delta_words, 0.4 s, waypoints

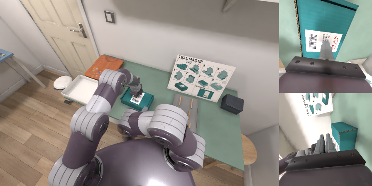R 41 721 376, 47 10 88, -5 99 -9, 9. L -14 753 513, 9 98 19, 43 -21 88, 0. Base. Head -10 54. Camera 839, 0 81 58, 100 0 0

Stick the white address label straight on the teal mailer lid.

R near 1 open 1 L left 13 up 3 near 29
